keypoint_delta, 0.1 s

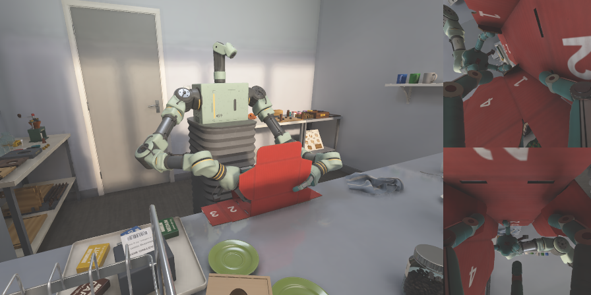R 106 392 779, 75 57 32, -7 -41 91, 104, tips 0 -62 147, 51 30 147, -52 29 147. L 256 400 793, -86 31 -40, 24 94 22, 81, tips 0 45 147, 42 -24 146, -45 -26 147. Base. Camera 1238, -1 27 96, 100 2 0

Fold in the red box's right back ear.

R499500502500502496499498504t500499500i501501499m500500500 L500515500495498501498487504t500505500i500500500m504502500 B500500500
